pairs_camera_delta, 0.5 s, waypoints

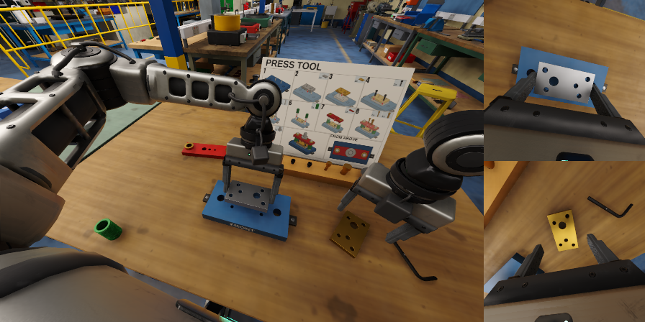R 261 124 339, 0 70 72, 71 51 -49, 85. L 17 73 382, -10 89 44, -96 -20 19, 100. Base. Head 19 46. Camera 404, 0 -70 -72

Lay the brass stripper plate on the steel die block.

R: position x=+0 y=+0 z=+0 | L: position x=+0 y=+13 z=+12 rotation rx=+0.5 ry=+0.4 rz=-0.3 grip=-10 | base forward=+0 left=+0 turn_left=+0.0 | head pan=+0.1 tilt=-0.1
